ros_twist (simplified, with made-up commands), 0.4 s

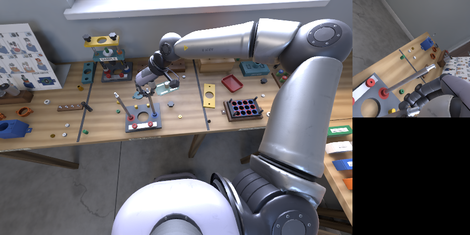R 443 65 190, 0 0 -100, -1 100 0, 5, tips 13 29 105, 19 46 105, 5 45 104, -8 36 47. Base. Head -6 63. Camera 115 -9 616, 45 -4 -89, -10 -99 0

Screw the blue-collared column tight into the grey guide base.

twist: {linear: {x: 0.000, y: 0.000, z: 0.000}, angular: {x: 0.00, y: 0.00, z: 0.00}}
gripper: {position: 0.016}
thumb: {thumb_x: -0.002, thumb_y: -0.023, thumb_z: 0.000}
index: {index_x: 0.002, index_y: 0.021, index_z: 0.001}
middle: {middle_x: 0.000, middle_y: 0.021, middle_z: 0.003}
ring: {ring_x: 0.000, ring_y: -0.001, ring_z: 0.005}
cmd_vel: {linear: {x: 0.000, y: 0.000}, angular: {z: 0.000}}
head: {pan: 0.00, tilt: 0.00}
